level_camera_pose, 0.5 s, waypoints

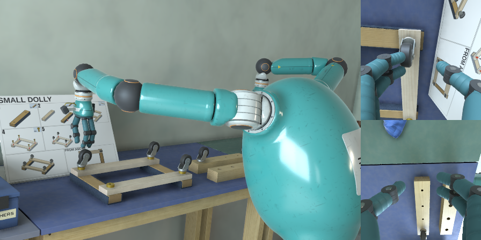R 371 341 1898, 0 100 0, 66 0 -75, 45, tips 0 -31 145, 12 31 147, -12 31 146. L -308 397 1479, 0 100 0, -66 1 75, 44, tips 0 31 145, 12 -30 146, -12 -30 147. Base. Camera 535, 2 19 98, 100 -9 0
R593585724500600500566500425045t500500500i500500500m500500500 L423599620500600500434501575044t500500500i500500500m500500500 B500500500

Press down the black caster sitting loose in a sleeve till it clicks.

L423605620500600500434500575045i500499500m500499500
